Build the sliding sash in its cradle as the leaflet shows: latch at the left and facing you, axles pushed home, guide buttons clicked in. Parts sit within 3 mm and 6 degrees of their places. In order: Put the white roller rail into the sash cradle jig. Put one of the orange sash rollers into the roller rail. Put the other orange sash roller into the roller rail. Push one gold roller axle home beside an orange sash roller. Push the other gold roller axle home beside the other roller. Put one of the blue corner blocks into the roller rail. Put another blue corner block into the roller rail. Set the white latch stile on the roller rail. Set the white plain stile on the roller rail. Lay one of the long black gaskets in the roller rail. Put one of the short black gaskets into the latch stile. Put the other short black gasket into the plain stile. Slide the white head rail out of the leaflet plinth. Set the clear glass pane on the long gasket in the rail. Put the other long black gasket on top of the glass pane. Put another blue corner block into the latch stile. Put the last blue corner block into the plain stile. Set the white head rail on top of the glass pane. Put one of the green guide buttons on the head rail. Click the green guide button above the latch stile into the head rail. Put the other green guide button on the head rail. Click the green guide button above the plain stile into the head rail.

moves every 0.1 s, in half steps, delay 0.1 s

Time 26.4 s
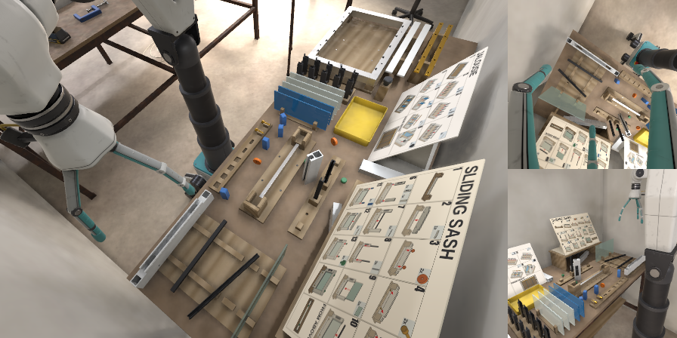C559 R438600300500600501551499586175t500404700i583548700m417548700e350522325

hold
hold
hold
hold
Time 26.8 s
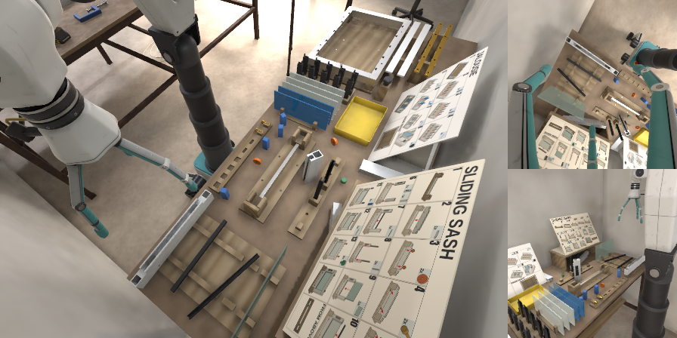C559 R440599302500600500551500586175t500404700i583548700m417548700e351523325

hold
R496486502500494500500t500501500i499499500m501499500 B500500500
R494480504500486500500t500507500i494497500m506497500
R488510507500468500500t500512500i490494500m510494500
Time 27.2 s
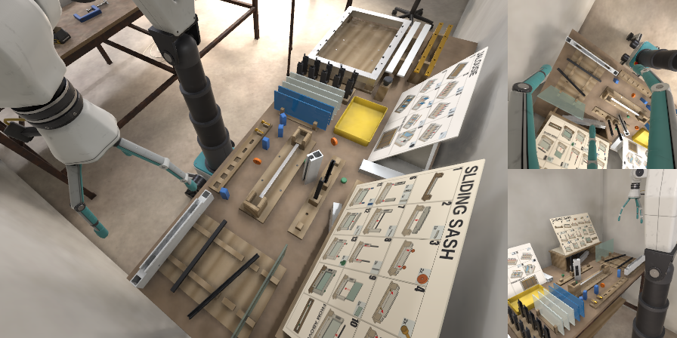C559 R440598302500600500550500587175t500405700i582547700m418547700e351523325

R480556509500450500500t500511500i490495500m510495500
R474596507500436500500t500511500i491495500m509495500
R472612506500430500500t500511500i491495500m510495500
R472618508500428500500t500511500i491494500m509494500
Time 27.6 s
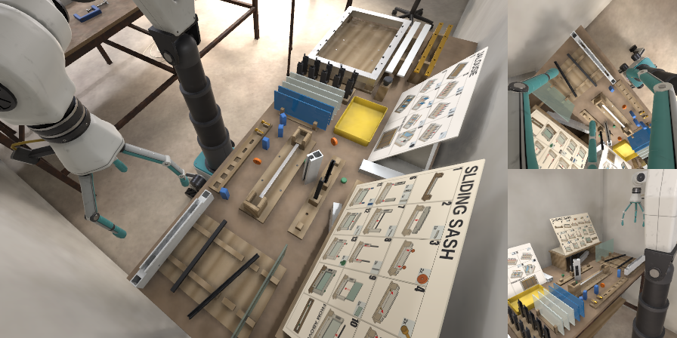C559 R436608302500600500522500597148t500420700i569540700m431540700e349521327

R472620508498426498500t500511500i491494500m509494500
R472620508498426498500t500511500i491494500m509494500
R472618508498428498500t500511500i490495500m510495500
R472618508498428500500t500511500i490495500m510495500
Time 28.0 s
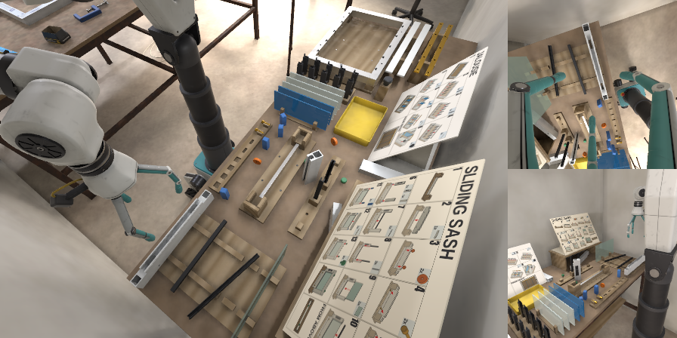C559 R432629303500600500478500598119t500435700i558533700m443533700e350521327

R472620508498428500500t500511500i490495500m510495500
R472620508500426500500t500511500i490494500m510494500
R472618508500428498500t500511500i490494500m510494500
R474616507500436498500t500501500i499499500m501499500
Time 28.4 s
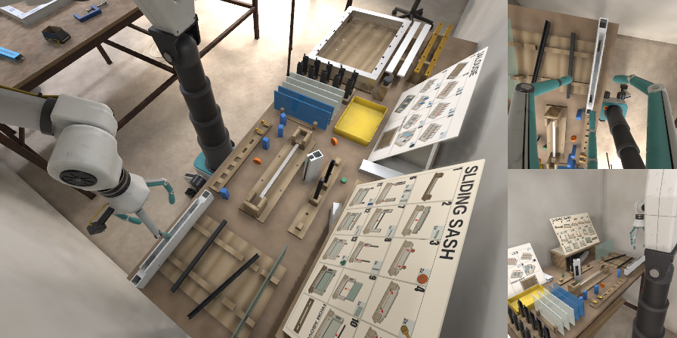C559 R427651304500600501439499579090t500449700i545526700m455526700e354524323

R478610507498446498500t500513498i484491498m516491498
R486590507498464500500t500502500i498499500m502499500
R492566504498480500500t500502500i498499500m502499500
R498536504t500497501i504502501m496502501
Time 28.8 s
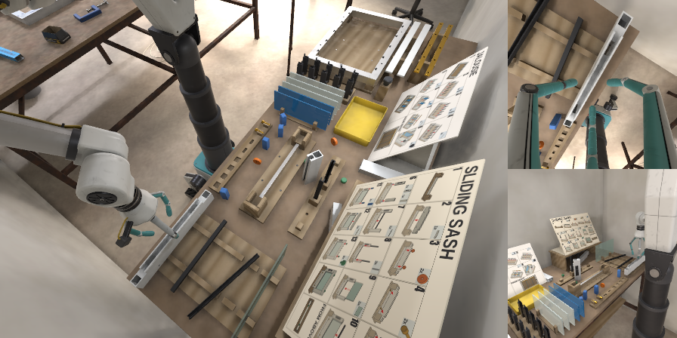C559 R424669304500600500418500558070t500458699i536521699m464521699e358532318

hold
hold
hold
hold
hold
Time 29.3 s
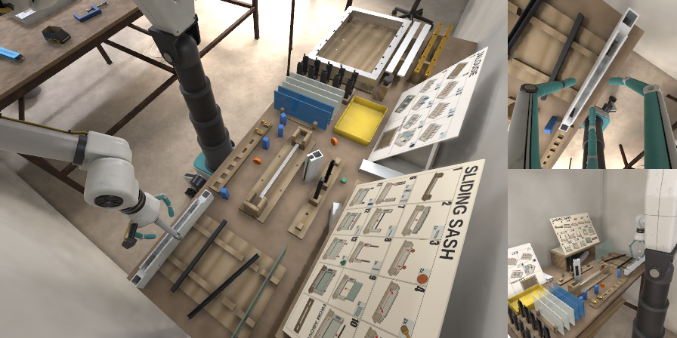C559 R423672305500600500417500556075t500456700i538522700m462522700e359535317

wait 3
R500496504
hold
hold
R498502504t500506500i495497500m505497500
R498506504t500511500i490494500m510494500
R498512504t500504499i495497499m505497499
R500514504t500519496i476487494m523486494
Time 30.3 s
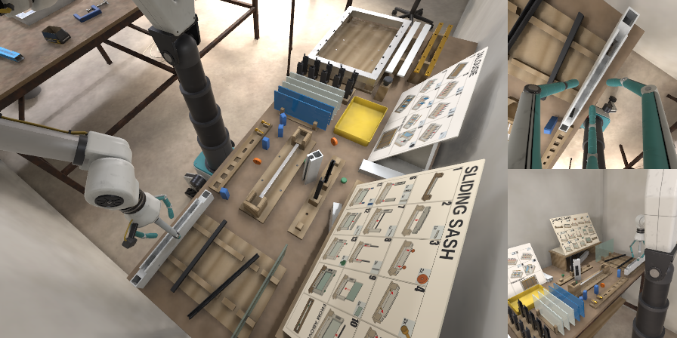C559 R423673305500600500417500556060t500464700i532518700m468518700e359535317

R500518504t500504500i497499500m503498500
R500524504t500512498i486492497m514492497
R498534504500498500500t500494502i509505503m492505503
R498540502
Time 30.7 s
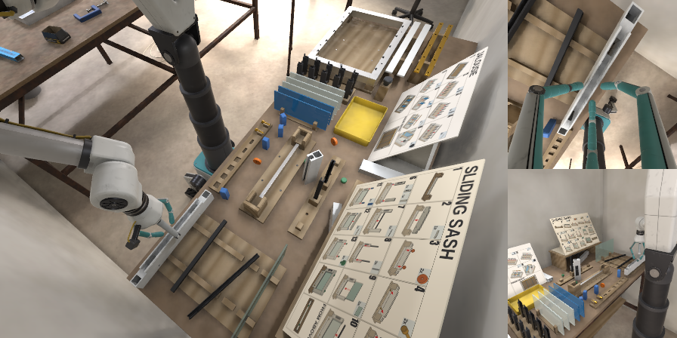C559 R423677305500600500417500556034t500475698i519511697m481511697e360538316

R500532504
hold
Rm499501500
hold
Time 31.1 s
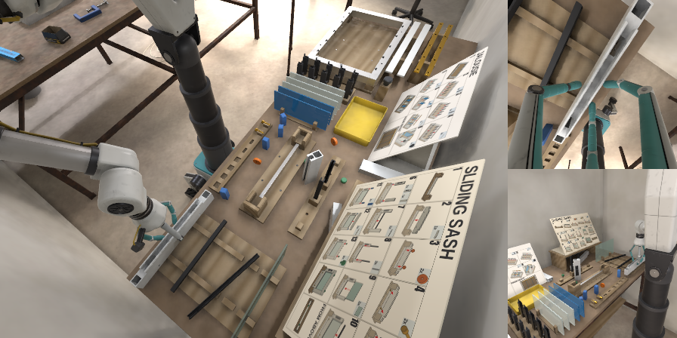C559 R423682305500600500417500556050t500469699i527516700m473515700e361542315

hold
R498498502t500505500i495497500m505497500
Rt500511500i490494500m510494500
Rt500512500i490494500m510494500
Rt500507500i494497500m505497500
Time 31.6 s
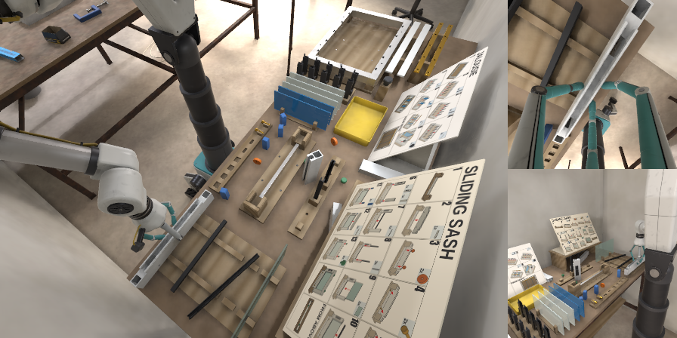C559 R423682305500600500417500556034t500476700i520512700m480512700e361542315

Rt500505497i495496497m505496497
Rt500513495i485490493m515490493
Rt500521492i477484489m524484489
Ri481485492m520485492
